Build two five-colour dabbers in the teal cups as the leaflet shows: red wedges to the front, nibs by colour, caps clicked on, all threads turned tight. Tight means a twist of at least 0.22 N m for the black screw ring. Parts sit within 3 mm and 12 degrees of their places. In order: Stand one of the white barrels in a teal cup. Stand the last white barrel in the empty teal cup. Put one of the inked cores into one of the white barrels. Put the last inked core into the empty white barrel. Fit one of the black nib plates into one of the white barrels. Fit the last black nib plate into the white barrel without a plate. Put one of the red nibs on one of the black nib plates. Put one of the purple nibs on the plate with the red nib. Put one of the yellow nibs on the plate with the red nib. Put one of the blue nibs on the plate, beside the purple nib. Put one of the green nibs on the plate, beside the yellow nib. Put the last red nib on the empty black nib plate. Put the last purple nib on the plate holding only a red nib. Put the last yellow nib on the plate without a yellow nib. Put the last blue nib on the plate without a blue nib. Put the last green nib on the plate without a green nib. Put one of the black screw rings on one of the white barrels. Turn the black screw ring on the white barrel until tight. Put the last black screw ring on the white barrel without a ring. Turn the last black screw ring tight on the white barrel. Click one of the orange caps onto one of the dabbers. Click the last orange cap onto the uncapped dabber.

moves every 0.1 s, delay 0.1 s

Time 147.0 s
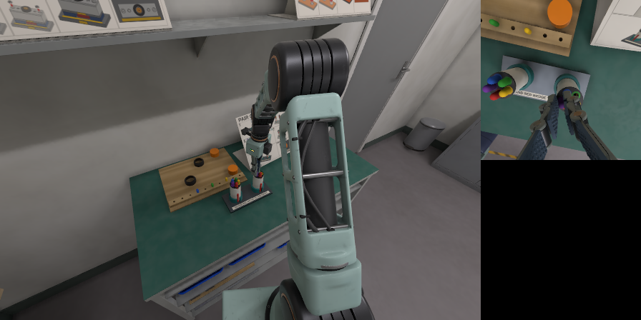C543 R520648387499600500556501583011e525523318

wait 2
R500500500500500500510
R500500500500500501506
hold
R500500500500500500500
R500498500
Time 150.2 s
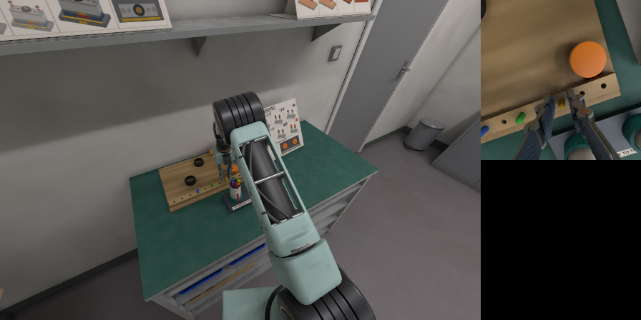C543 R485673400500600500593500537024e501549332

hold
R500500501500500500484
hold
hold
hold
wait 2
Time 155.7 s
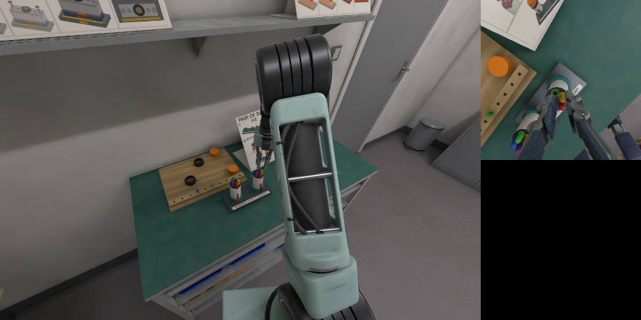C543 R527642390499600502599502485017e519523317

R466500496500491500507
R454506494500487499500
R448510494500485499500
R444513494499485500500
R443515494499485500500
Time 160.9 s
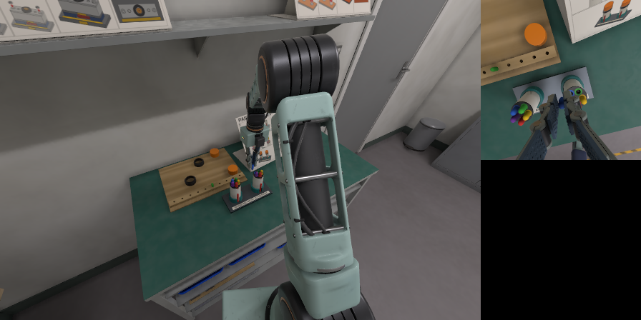C543 R517640391499600500589500545011e521523316

R505506500
R501502500
hold
hold
hold
R499503501
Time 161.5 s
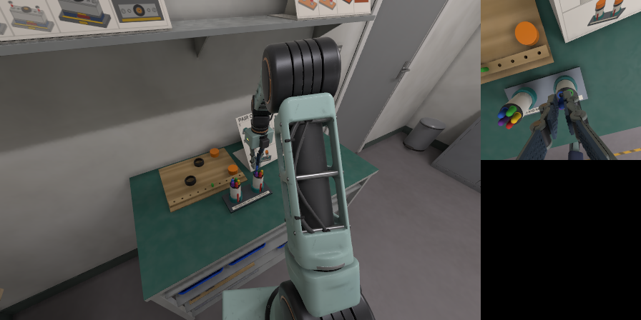C543 R520642391500600500589500545011e522523317

R499505501500501501500e497503503
R499506501
R499505500500500501500
R500506500
R501506500
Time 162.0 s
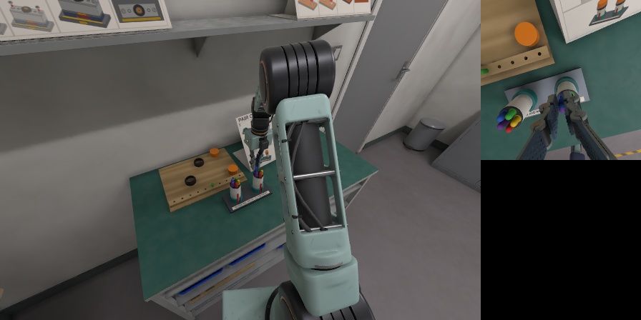C543 R520644392499600500590501544011e521525319

R500506500
R500506500
R500506500
R500505500
R500505500
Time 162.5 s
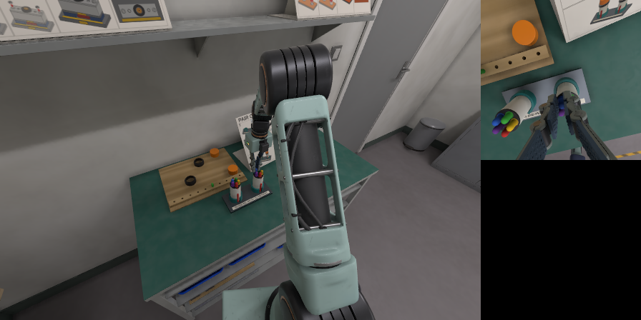C543 R520648392499600500590501544011e521526320

R500505500
hold
R500500500
hold
hold
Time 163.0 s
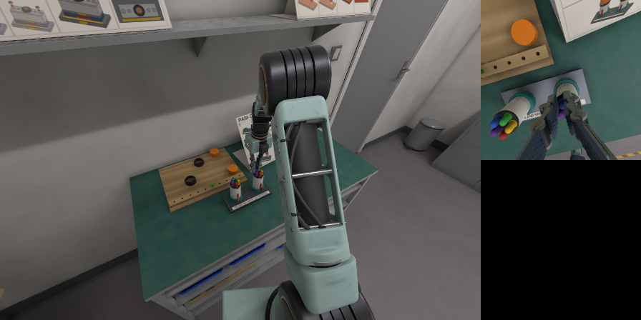C543 R520649392499600500590501544011e521526321

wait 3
R500500500500500500510
R500500500500500500506
hold
hold
R500496500
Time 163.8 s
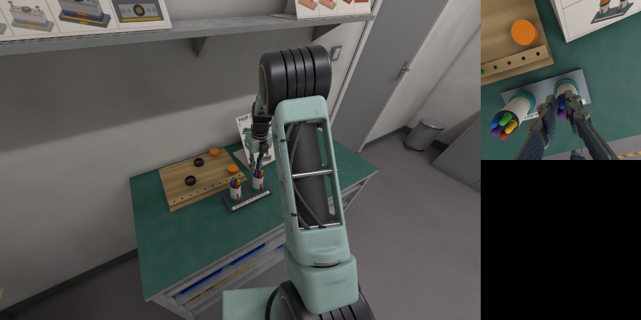C543 R520649392499600500590501544017e521526321

R499487500
R498481500
R496482500
R489490500
R476499501
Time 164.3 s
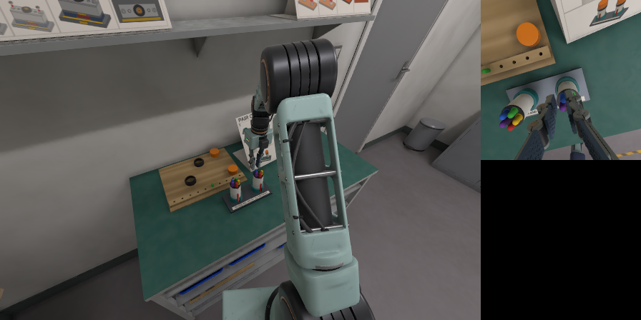C543 R519642392499600500590501544017e521524318

R463508500500499500507
R453516499
R448521499500499499500
R446524500
R446526500
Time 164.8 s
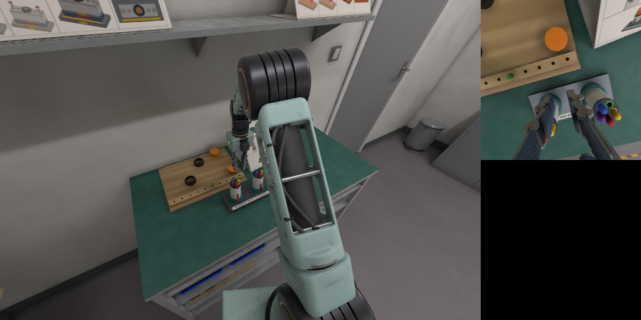C543 R499647392499600500589501546024e512528320

R448526500500499500500
R453525499
R461522499
R471519500
R481515500
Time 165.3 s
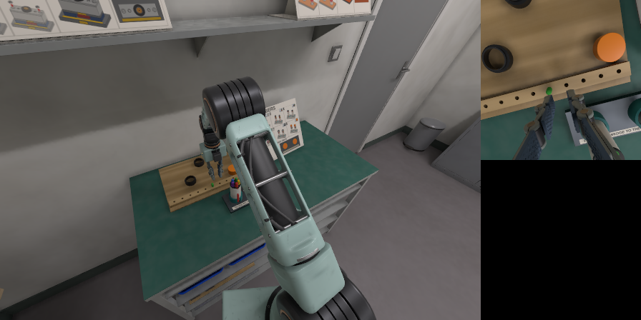C543 R473661392500600500589500547024e498540324

R489510500
hold
hold
hold
hold
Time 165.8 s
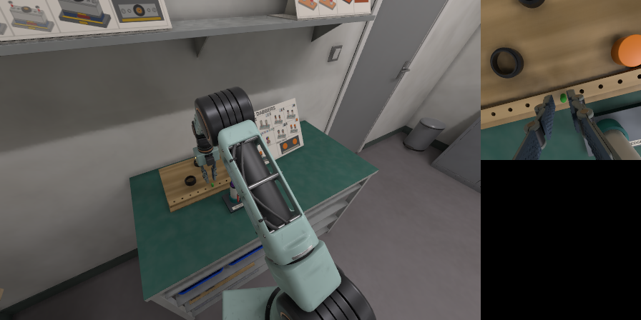C543 R467665392500600500588500547024e495544325

R501508501
R502516501500499500500
R502518500
R500514500
R500508499
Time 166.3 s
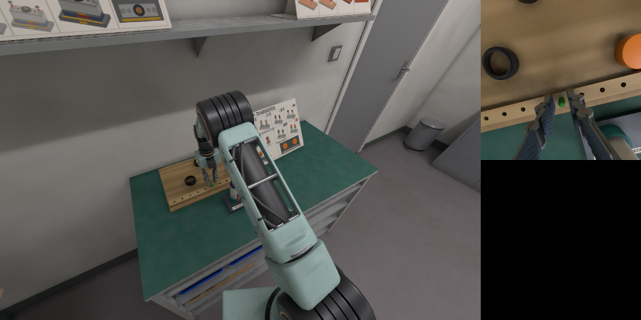C543 R468671392500600500588500547024e494546327

hold
hold
hold
R499500500500500500484
hold
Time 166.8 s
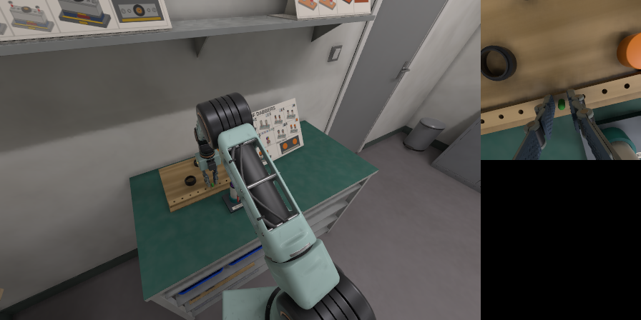C543 R468673392500600500588500547024e494547328

R500500500
hold
hold
hold
R500498500500500500497
R500491500500500500497
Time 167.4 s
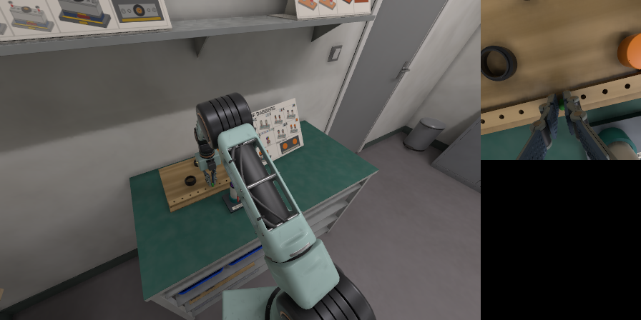C543 R468673392500600500588500547011e494547328

R501482501500500500504
R503472505499501499500
R507465511499503499500
R514463521500505500500
R521462530500507500500e511498504
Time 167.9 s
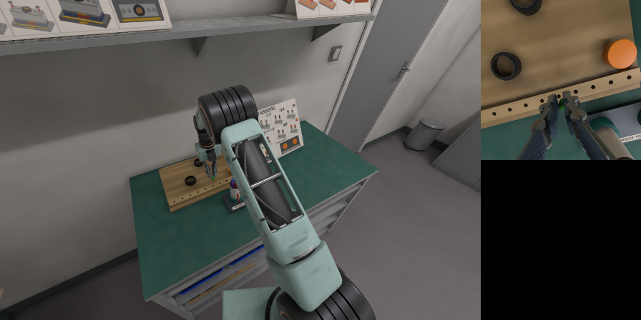C543 R470659395500600500589500545011e496543326

R528464534499509500500e512504509
R531467535500511500500
R538470531500513500500
R543471526500515500500
R548475514500516500500
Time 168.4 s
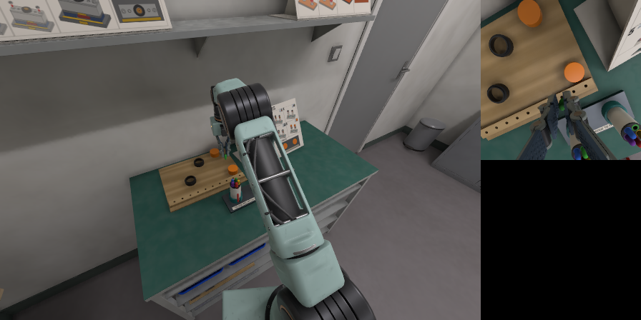C543 R487641412500600499597500526011e504544330

R551478501500517500500
R552484486501517500500
R549491474500516500500
R544500466500514499500
R535508465499511499500
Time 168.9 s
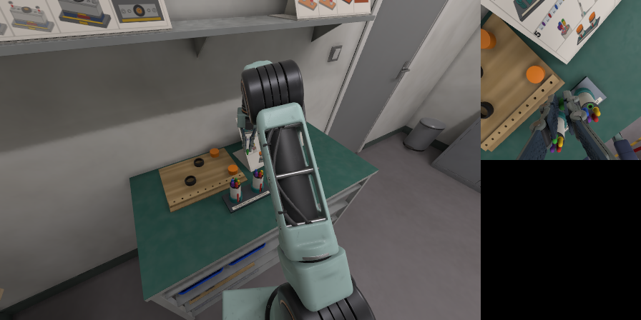C543 R514632407499600501600501495011e515533325

R527516470499508499500
R519520478499506500500
R510519487
R504515494500501499500
R500509498500501499500
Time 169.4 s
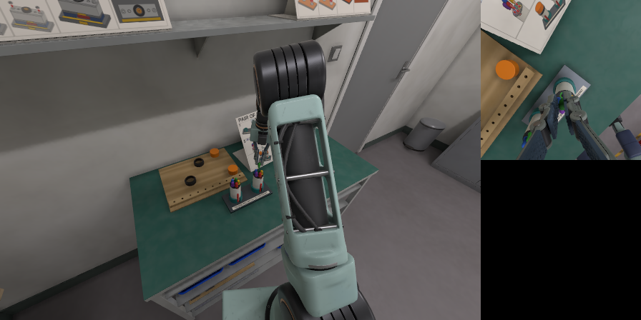C543 R525641394500600500599500484011e519525319

hold
hold
hold
R501501501500500501500
R501503501499500502500
R502505501498500502500
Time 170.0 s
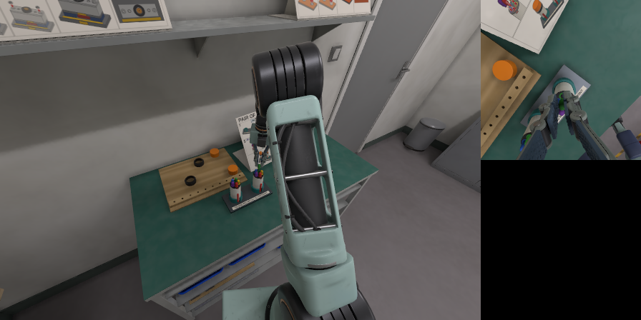C543 R525642394500600500599500483011e519526319

R502506501498500502500
R501506500
R500505500
R500505500
R500506500
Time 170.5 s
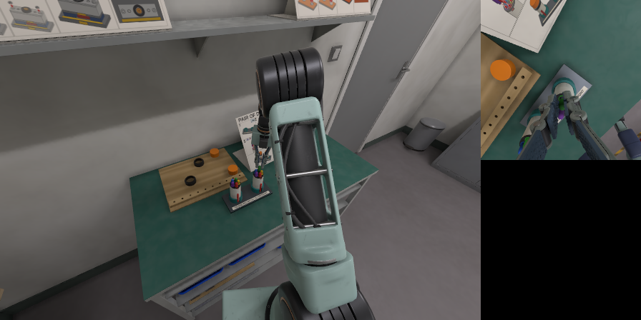C543 R525645394497600498598502483011e520528322

R500506500
R500506500
R500506500
R500506500
R500505501
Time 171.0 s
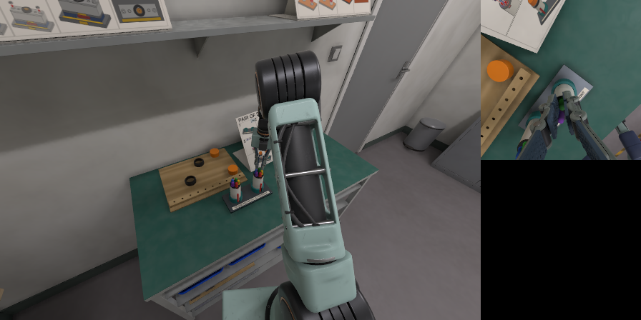C543 R525648394497600498598502483011e520529323

R500500500
R500500500
hold
hold
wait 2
R500500500500500500510
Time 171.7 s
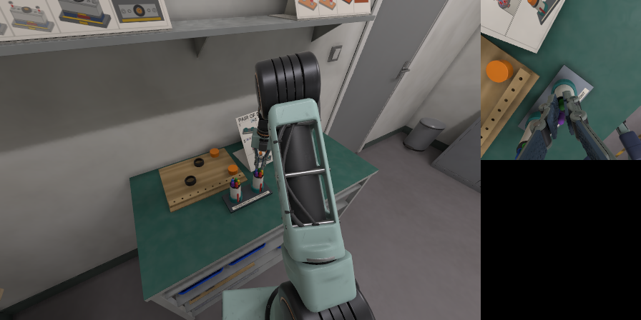C543 R525649394497600498598502483011e520529323

R500500500500500500506
hold
hold
hold
R500494500
R500485500
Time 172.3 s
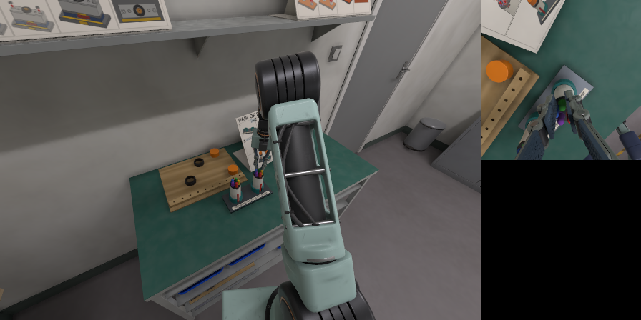C543 R525649394497600498598502483017e520529323

R497480500500499500500
R493483500500498500500
R482490501501495500500
R467497502501491499540
R453502502501488499540
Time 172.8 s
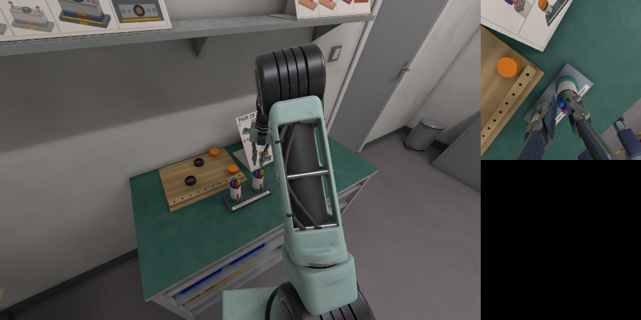C543 R522641395497600498599503486017e519526320

R442507503502486499540
R439510503503485500540
R437512503503484500529
R438514503502484500500
R437515503502484500500
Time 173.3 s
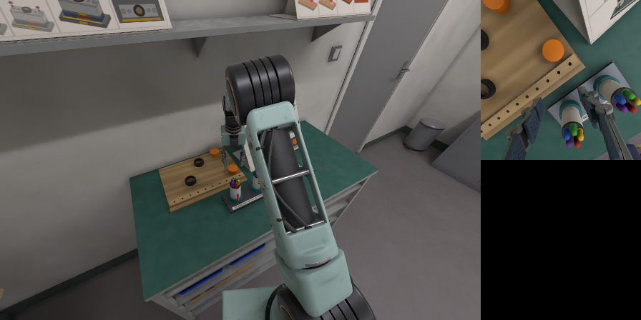C543 R492645397499600502599501513068e507530321

R438516503503485501500
R438518503503485501500
R441520503503485501500
R443522503503485501500
R449522503503487502500
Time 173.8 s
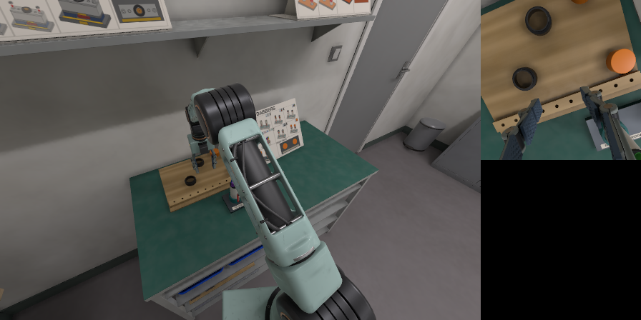C543 R459654398498600505591500541069e494543324

R459522503502490502500
R472520502502493501500
R484518501501496501500
R493511501
R498505501
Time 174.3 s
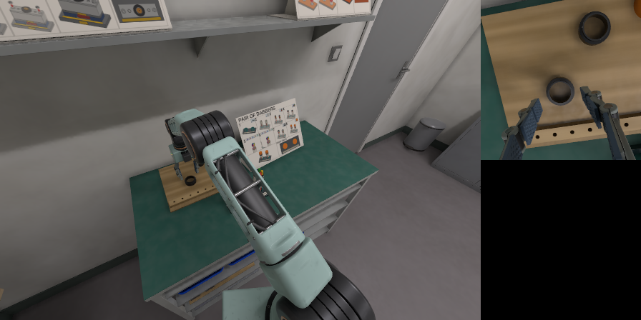C543 R440666399496600507583500556069e485558327

hold
hold
R500501500
R501506501
R501513501501500500500
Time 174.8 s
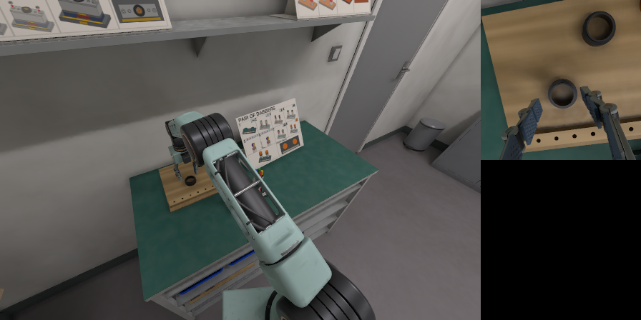C543 R439667400495600507583500556069e485559328

R501517501
R501518501
R501515501
R500512500
R500506500
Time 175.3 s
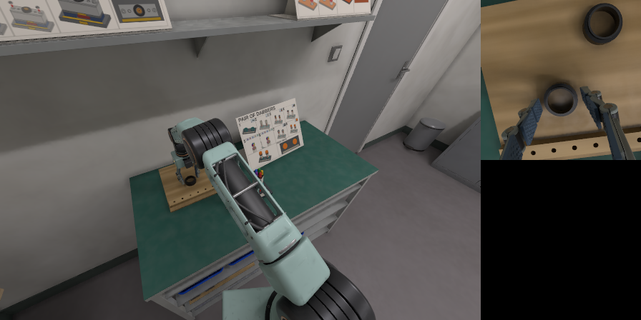C543 R439675400495600508583500556069e484563329

hold
hold
hold
R500500500500500500480
hold
hold
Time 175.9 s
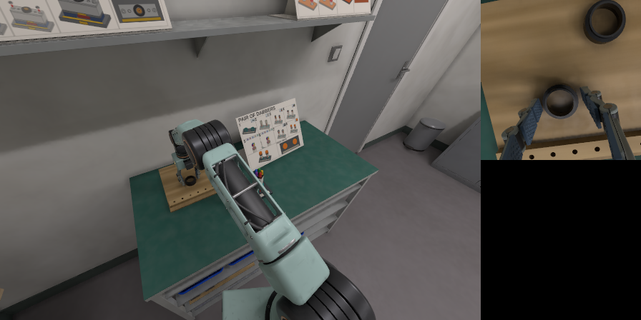C543 R439677400495600508583500556066e484564329

hold
hold
hold
R500499500500500500490
R500491500
